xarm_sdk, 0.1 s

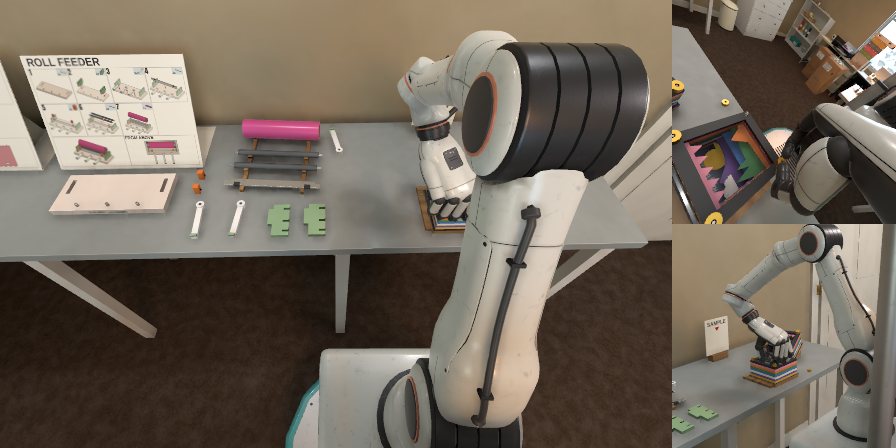R 490 -102 864, 1 -2 -100, -88 -47 0, 0, tips 25 52 154, 26 82 156, 9 62 97, -14 58 86, -30 57 78. Base. Head 0 54. Camera 14 157 1473, 58 0 -81, 0 -100 0
arm.set_servo_cartesian([489.6, -101.8, 863.7, -179.8, -1.2, -62.0])
arm.set_gripper_position(0)
arm.move_thumb(24.7, 51.7, 154.3)
arm.move_index(26.0, 82.1, 156.2)
arm.move_middle(9.1, 61.8, 96.9)
arm.move_ring(-14.2, 58.3, 86.1)
arm.move_little(-30.3, 57.1, 78.0)
base.move(0.0, 0.0, 0.0)
head.move(-0.1, 54.4)

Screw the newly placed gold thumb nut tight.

arm.set_servo_cartesian([491.3, -101.9, 860.5, -179.6, -0.2, -90.1])
arm.move_thumb(25.6, 59.3, 151.3)
arm.move_index(27.0, 74.6, 153.2)
arm.move_middle(9.1, 62.8, 95.2)
arm.move_ring(-14.2, 59.2, 84.4)
arm.move_little(-30.0, 57.5, 76.9)
base.move(0.2, -0.1, 0.0)
